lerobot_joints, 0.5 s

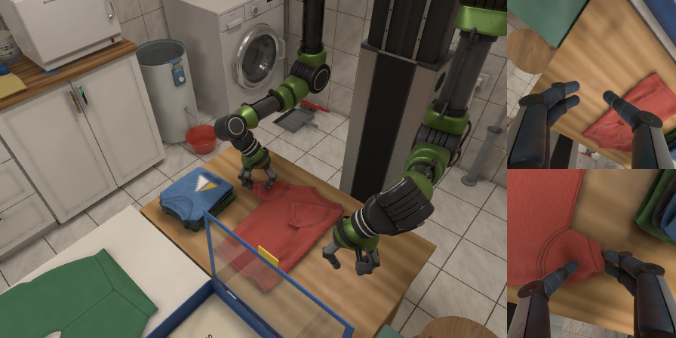R joints 4 -8 100 36 -113 65, 376 -182 29, 0 1 -100, 48 -88 -1, 37, tips 0 -28 145, 12 26 146, -12 26 146. L joints 10 5 109 36 -94 124, 513 231 162, 0 0 -100, 57 -82 0, 33, tips 0 26 146, 12 -25 146, -12 -24 146. Torso joints 709. Base. Camera 955 408 909, -49 -52 -70, -68 73 -5
{"right_j1.pos": 4.4, "right_j2.pos": -7.9, "right_j3.pos": 100.4, "right_j4.pos": 36.3, "right_j5.pos": -112.6, "right_j6.pos": 65.2, "right_grip.pos": 29, "right_thumb_x.pos": 0.0, "right_thumb_y.pos": -27.8, "right_thumb_z.pos": 145.2, "right_index_x.pos": 11.5, "right_index_y.pos": 26.3, "right_index_z.pos": 146.4, "right_middle_x.pos": -11.5, "right_middle_y.pos": 26.2, "right_middle_z.pos": 146.5, "left_j1.pos": 9.9, "left_j2.pos": 4.8, "left_j3.pos": 109.3, "left_j4.pos": 35.8, "left_j5.pos": -93.7, "left_j6.pos": 124.1, "left_grip.pos": 26, "left_thumb_x.pos": 0.0, "left_thumb_y.pos": 25.6, "left_thumb_z.pos": 145.8, "left_index_x.pos": 11.5, "left_index_y.pos": -25.1, "left_index_z.pos": 146.1, "left_middle_x.pos": -11.5, "left_middle_y.pos": -24.0, "left_middle_z.pos": 146.5, "t1.pos": 709.4, "forward.pos": 0.0, "left.pos": 0.0, "turn_left.pos": 0.0}

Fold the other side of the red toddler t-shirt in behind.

{"right_j1.pos": 4.6, "right_j2.pos": -7.4, "right_j3.pos": 97.5, "right_j4.pos": 36.2, "right_j5.pos": -111.5, "right_j6.pos": 63.3, "right_grip.pos": 29, "right_thumb_x.pos": 0.0, "right_thumb_y.pos": -26.4, "right_thumb_z.pos": 145.2, "right_index_x.pos": 11.5, "right_index_y.pos": 25.4, "right_index_z.pos": 146.4, "right_middle_x.pos": -11.5, "right_middle_y.pos": 25.3, "right_middle_z.pos": 146.4, "left_j1.pos": 10.0, "left_j2.pos": 4.8, "left_j3.pos": 109.3, "left_j4.pos": 35.9, "left_j5.pos": -93.7, "left_j6.pos": 124.1, "left_grip.pos": 27, "left_thumb_x.pos": 0.0, "left_thumb_y.pos": 25.2, "left_thumb_z.pos": 145.2, "left_index_x.pos": 11.5, "left_index_y.pos": -25.2, "left_index_z.pos": 146.1, "left_middle_x.pos": -11.5, "left_middle_y.pos": -24.2, "left_middle_z.pos": 146.8, "t1.pos": 709.4, "forward.pos": 0.2, "left.pos": 0.1, "turn_left.pos": 0.0}
